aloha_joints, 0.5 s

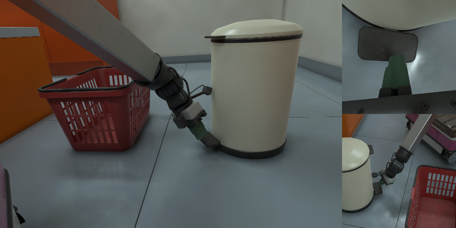R joints -16 54 303 319 -38 -44 39, 907 193 71, 36 -34 -87, -3 -94 35, 0. Camera 485 -226 378, 55 75 -37, 79 -62 -7
[-0.276, 0.936, 0.303, 0.319, -0.661, -0.763, 0.682, 0.00]

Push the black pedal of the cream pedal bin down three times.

[-0.279, 0.936, 0.327, 0.343, -0.571, -0.949, 0.526, 0.00]
